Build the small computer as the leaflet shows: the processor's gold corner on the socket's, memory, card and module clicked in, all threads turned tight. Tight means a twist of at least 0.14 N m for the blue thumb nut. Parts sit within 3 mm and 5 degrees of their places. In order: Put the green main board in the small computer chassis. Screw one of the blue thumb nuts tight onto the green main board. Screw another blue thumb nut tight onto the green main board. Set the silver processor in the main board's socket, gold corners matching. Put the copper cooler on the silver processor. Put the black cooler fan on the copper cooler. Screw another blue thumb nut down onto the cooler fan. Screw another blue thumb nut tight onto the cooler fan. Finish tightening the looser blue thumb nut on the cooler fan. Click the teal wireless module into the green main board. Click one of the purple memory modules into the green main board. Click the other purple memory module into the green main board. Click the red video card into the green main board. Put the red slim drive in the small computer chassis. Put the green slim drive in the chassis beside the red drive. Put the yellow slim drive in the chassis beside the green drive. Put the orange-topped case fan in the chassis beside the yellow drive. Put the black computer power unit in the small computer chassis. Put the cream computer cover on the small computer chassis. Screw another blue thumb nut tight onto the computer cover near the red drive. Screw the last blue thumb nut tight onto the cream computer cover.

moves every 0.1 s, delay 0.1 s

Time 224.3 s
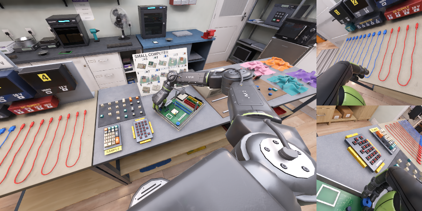C548 R502631359501600499417500444010t511530623i524555625m504556626r490541557l478541551e573557331 L356584244500600500589500455096t515512623i521394624m504394625r487393622l472396602e384578169 E472548

R501499501500516500500
R501499501501521500500t510528489i498484493m501484491r499502499
R501499502501522500500
R501499501500514500500
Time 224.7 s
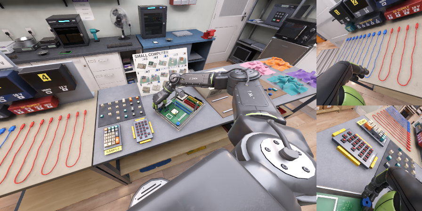C548 R501631359501600499405500469011t512530624i525554625m509557626r490543556l478542551e579556329 L356584244501600500589500455096t515512623i521394624m504394625r487393622l472396602e384578169 E472548

hold
Rt511528489m495481490
hold
Rt509521493i496489495m496485492
Rt503508499i498496499m499495498
Rt500499500i500501500m501501500
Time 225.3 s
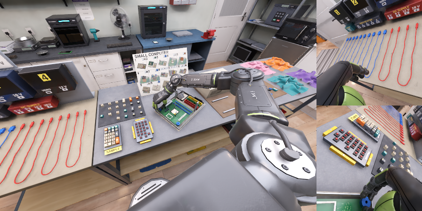C548 R501631359501600499404500473010t512530624i526554625m507557626r490543556l478542551e580555329 L356584244500600500589500455096t515512623i521394624m504394625r487393622l472396602e384578169 E472548

Rt500497500i500503500m502503500
Rt501495500i500505500m502504500
Rt503492500i499512500m500512498r500498504l500498503
Rt503496500i499514499m499511498l500499503
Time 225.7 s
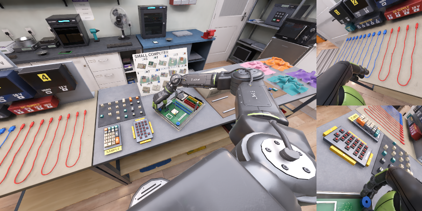C548 R502631359501600499404500473019t511526624i526559625m510562626r490543556l478542551e580555329 L356584244500600500589500455096t515512623i521394624m504394625r487393622l472396602e384578169 E472548

Rt503501500i498509500m497506499r500498507l501498505
R501499499501499500500i498502500m497500500r500500504l501499502
R501499499501490500500m498497501r500500502l500500502
R501499499500480500500r500500502l501499503
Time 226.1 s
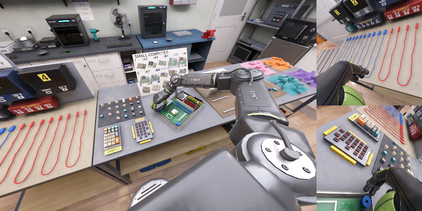C548 R502631359501600500404501470029t515525624i524569625m507570625r490541562l478540555e579556329 L356584244500600500589500455096t515512623i521394624m504394625r487393622l472396602e384578169 E472548

R500499499500471500500
R500499499500465500500i500500501r500500502l501499503
R500499499500462500500r500500502
R501499499500462500500
